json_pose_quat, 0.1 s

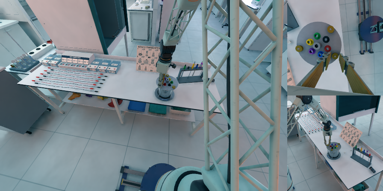R 744 190 206, 0 -1 -100, -96 27 0, 38. Base. Camera 55 224 865, 62 11 -78, 18 -98 0
{"arm": {"position": [0.744, 0.190, 0.206], "rotation": [0.001, 0.606, -0.795, 0.003], "gripper": 0.038}, "base": [0.000, 0.000, 0.000]}

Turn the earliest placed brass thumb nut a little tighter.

{"arm": {"position": [0.747, 0.188, 0.231], "rotation": [0.001, 0.620, -0.785, 0.003]}}
